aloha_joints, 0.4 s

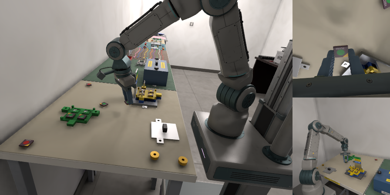R joints -29 28 -35 107 8 61 -42, 491 -11 61, -20 -13 -97, 56 -83 -1, 27. Torso joints 457. Camera 403 645 393, 2 -90 -43, -99 -7 10
[-0.513, 0.482, -0.606, 1.870, 0.140, 1.070, -0.741, 0.25, 0.457]

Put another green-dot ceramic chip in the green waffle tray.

[-0.409, 0.663, -0.415, 1.533, 0.024, 1.066, -1.259, 0.21, 0.457]
